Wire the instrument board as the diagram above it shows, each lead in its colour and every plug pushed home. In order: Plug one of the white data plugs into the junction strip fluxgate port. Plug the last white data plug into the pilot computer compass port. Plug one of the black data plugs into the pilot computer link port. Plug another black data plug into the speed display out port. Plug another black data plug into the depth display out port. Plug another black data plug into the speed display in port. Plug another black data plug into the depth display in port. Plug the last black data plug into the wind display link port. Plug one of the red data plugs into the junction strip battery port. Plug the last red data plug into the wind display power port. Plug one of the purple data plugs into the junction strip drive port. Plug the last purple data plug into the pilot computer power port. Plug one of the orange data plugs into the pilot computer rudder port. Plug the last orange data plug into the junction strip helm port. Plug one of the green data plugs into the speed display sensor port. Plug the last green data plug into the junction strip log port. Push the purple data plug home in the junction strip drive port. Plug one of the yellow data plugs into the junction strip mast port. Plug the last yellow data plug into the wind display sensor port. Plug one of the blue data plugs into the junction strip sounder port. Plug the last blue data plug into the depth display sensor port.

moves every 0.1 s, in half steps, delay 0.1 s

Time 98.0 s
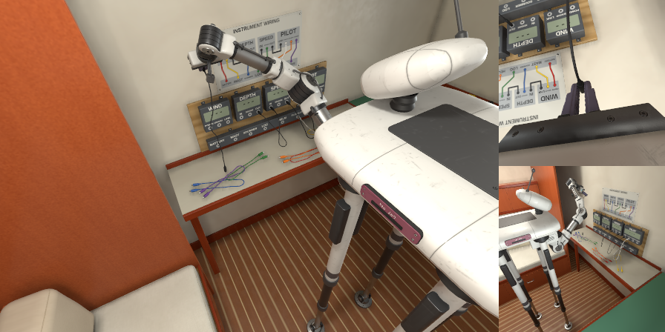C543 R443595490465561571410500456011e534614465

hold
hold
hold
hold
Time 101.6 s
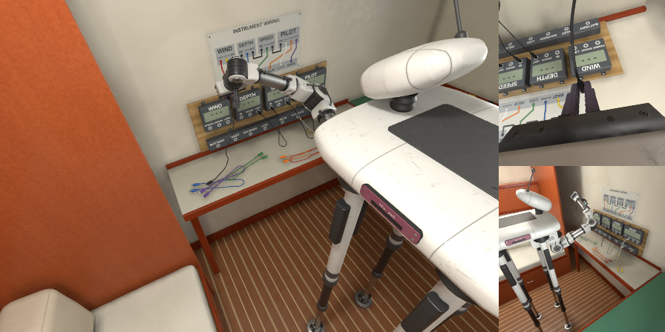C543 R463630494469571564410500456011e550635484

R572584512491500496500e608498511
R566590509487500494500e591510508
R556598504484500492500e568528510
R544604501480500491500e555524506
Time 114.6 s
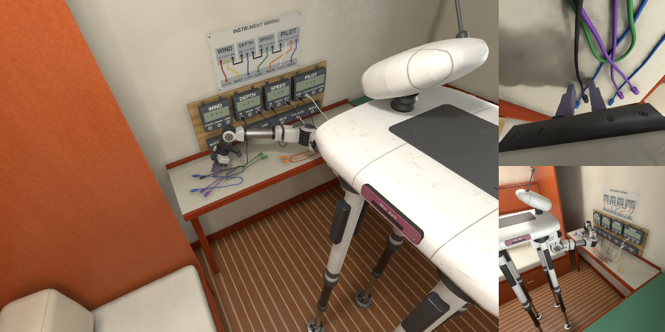C543 R429723479454587481537500407024e546683486

hold
hold
R497510501503500499497
Re497492501
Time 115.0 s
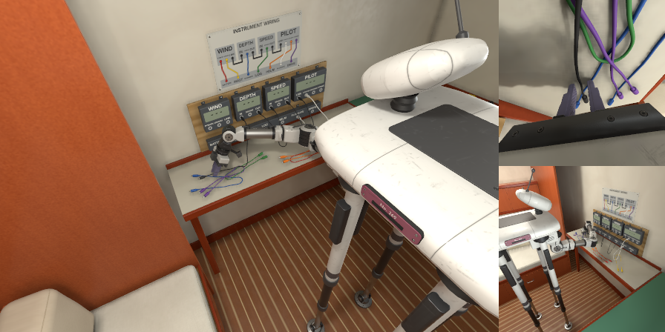C543 R429724478454586481537499407019e546683486

R497510501500500500497
hold
R497510501502502501497
hold
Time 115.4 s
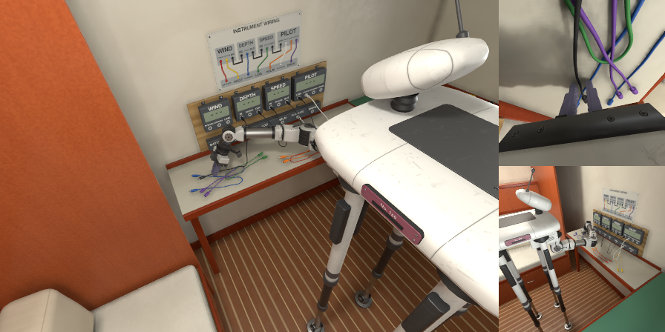C543 R429724478454586480538499407014e546682486

R499510502503500499497
hold
R498510504502500501497
hold
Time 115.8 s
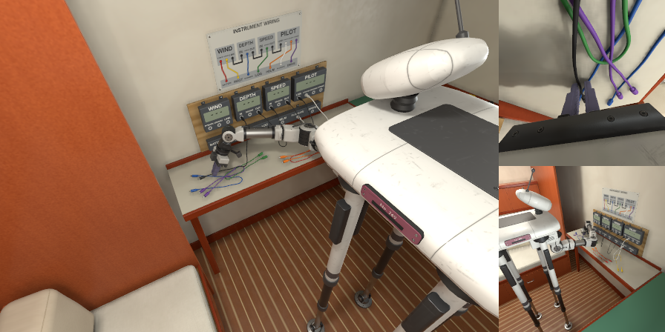C543 R429724478454587481537499407007e546682486

R498510504503502499497
hold
hold
hold
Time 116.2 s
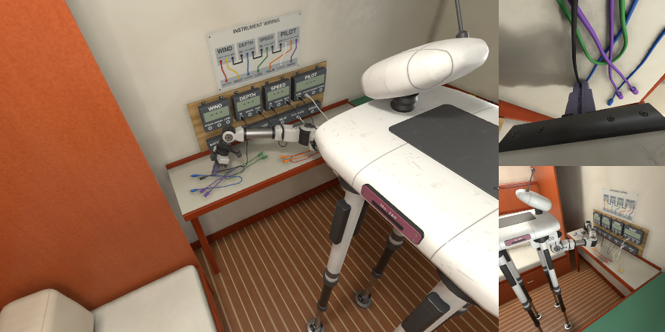C543 R429724478454587481537500407003e546682486

hold
R498510504500500500500
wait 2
R500494500503498499500
R500482496503494499500
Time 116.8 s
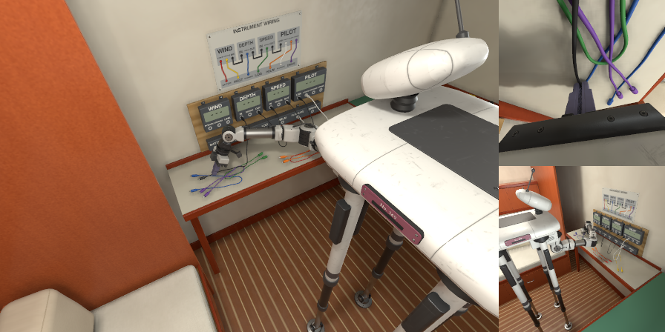C543 R429724478454586480537499407003e546683486

R501478487502490501500
R506484478502486501500
R507492477500482500500
R504500478500482500500
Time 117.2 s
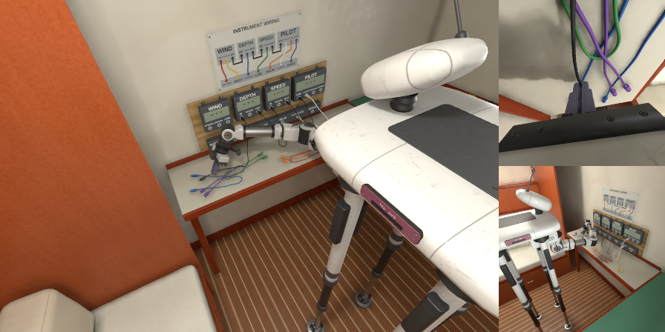C543 R429720475455587479543500410003e545681486

R504512482500488500500
R504520486500492500522
R503516495
R501508498
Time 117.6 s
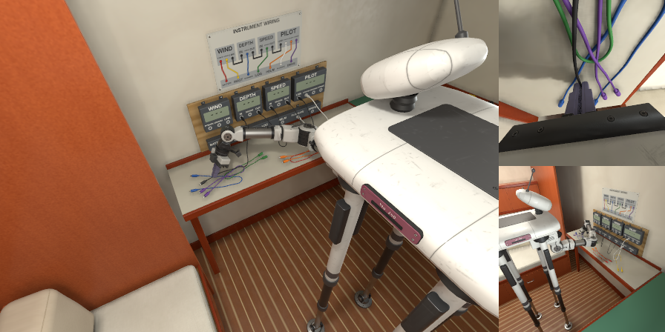C543 R430721472457587475551500414003e545683486

hold
hold
hold
R500496500
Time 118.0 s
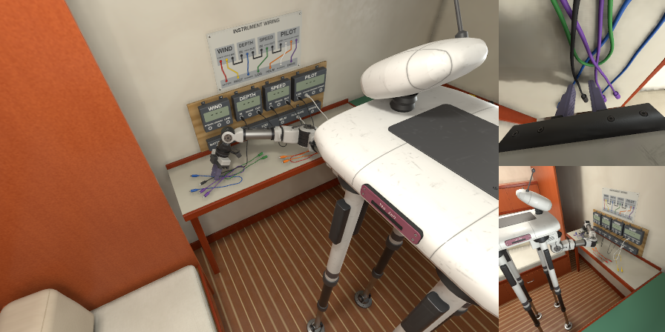C543 R430723471458587474552500415025e545684486

R500478500e496484503
R496460498e494472504
R484458492500504500500
R471468486500510500500
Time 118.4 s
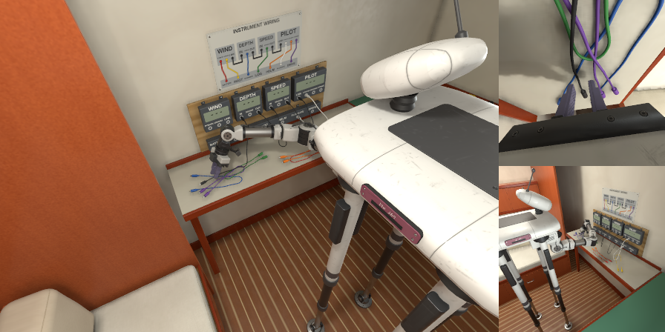C543 R430720471458587474552500415025e545681486

R462488482500512500500
R462502482500512500500
R476506489
hold
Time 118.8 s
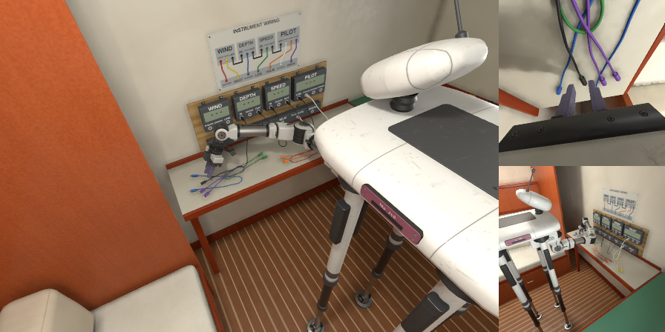C543 R423715468456587477546500411025e538678484

R499500502
hold
hold
R498502499501500498500
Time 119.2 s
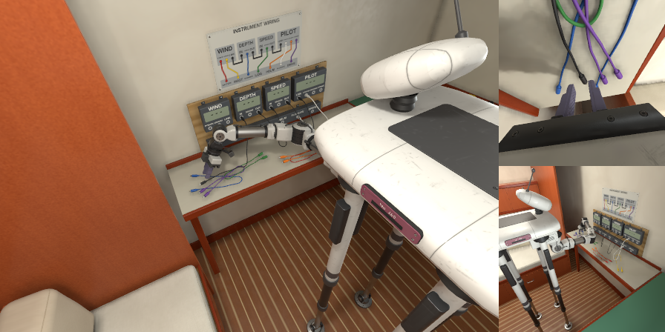C543 R422715468456587478545500411025e537678484

R498502499503498495500
R497500496503496493500
R497500496504496491500
R498502499504498491500
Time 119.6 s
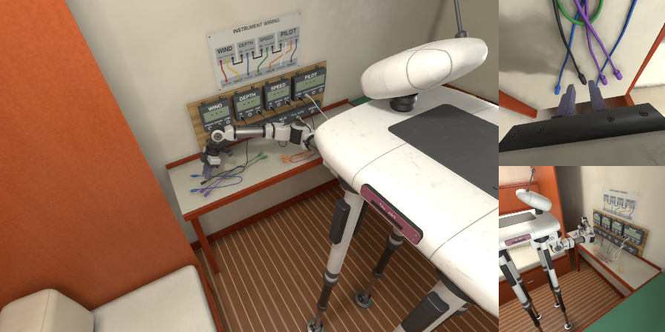C543 R421715467459589478547500411025e535677483

R496502498505498494500
R498500499505496494500
R498500499503496493500
R496500498503496493500
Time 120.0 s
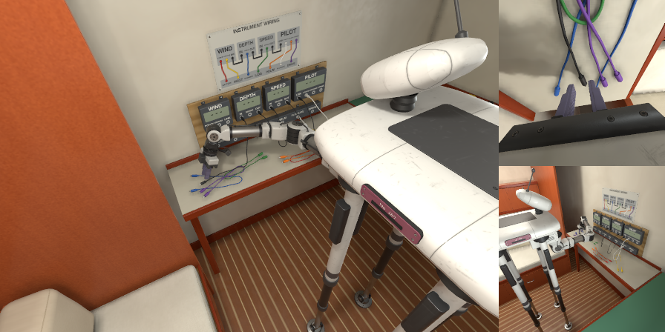C543 R421716467465592481549500413025e532674482

R496502498503496493500
R496500498506496492500
R496502498506498492500
R496502498503498493500e482480492
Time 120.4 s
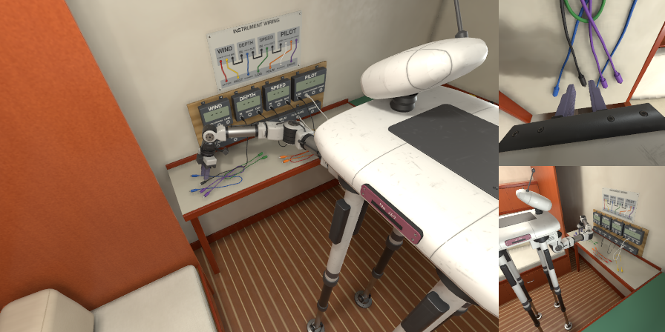C543 R420716466471594483551500414025e528672480

R496502498503496493500e485486491
R498500499505496494500
R499502497505496494500
R496500498505498494500
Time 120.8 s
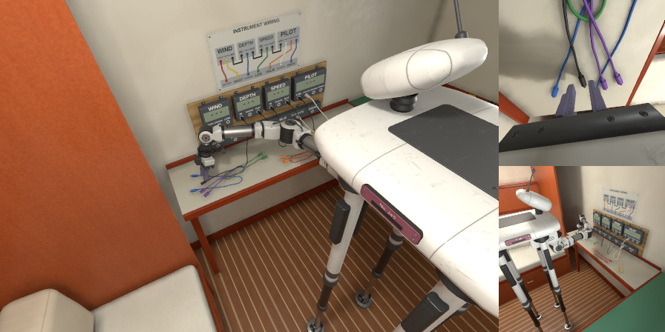C543 R420716466476596485553500415025e524669478

R496500498506498492500
R498502499504496491500
R496502498503496493500
R496506500505498494500
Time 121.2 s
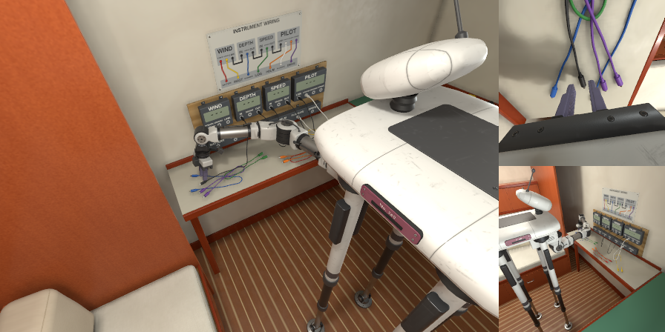C543 R419717466482598488555500416025e520668475

R495512497505496494500
R495524496
R495534496
R495536497
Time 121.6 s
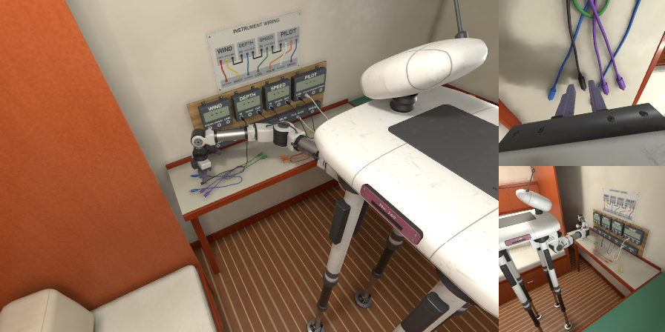C543 R418719465486598490557500418025e517668473

R496528498
R499516497
hold
R500502500
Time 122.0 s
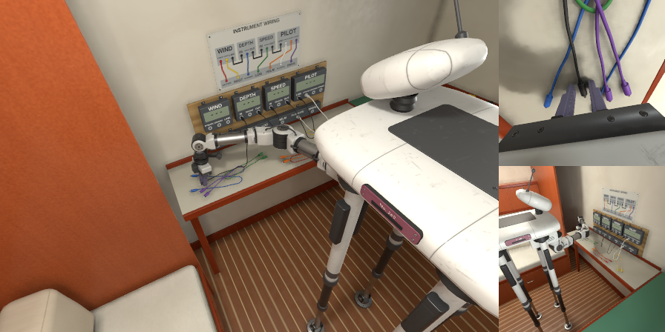C543 R417725465485598490556500417025e516671472

R500502500501500498475
hold
R500502500500500500500
hold
hold
